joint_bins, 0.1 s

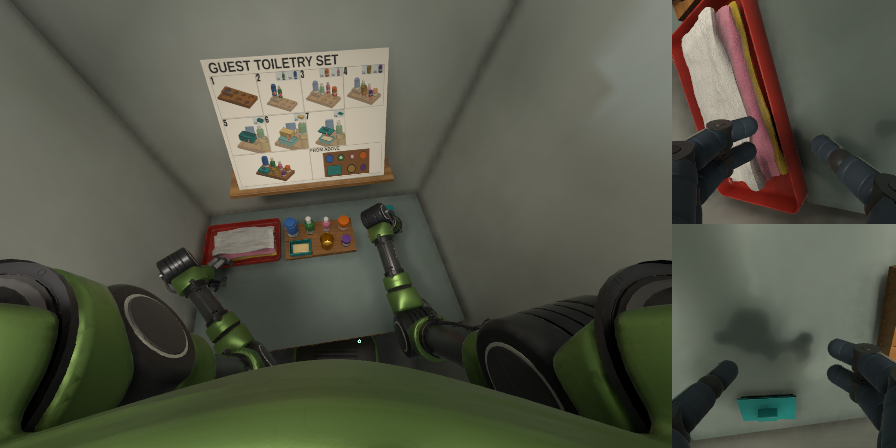R joints -13 4 92 -41 -92 -76, 534 -195 874, 24 1 -97, -2 100 1, 72, tips 0 -47 146, 12 43 146, -12 43 147. L joints 43 -11 113 -7 -106 -61, 361 417 894, 51 -15 -85, -82 23 -53, 43, tips 0 31 146, 12 -29 146, -12 -30 147. Torso joints 722. Base. Head 0 60. Camera 99 1 1711, 50 0 -87, 0 -100 0

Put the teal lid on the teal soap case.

131 136 117 127 131 128 131 128 129 128 128 127 128 128 128 128 128 128 128 128 128 128 88 128 128 128 128 128 128 128 128 128 128 128 128 128 128 128
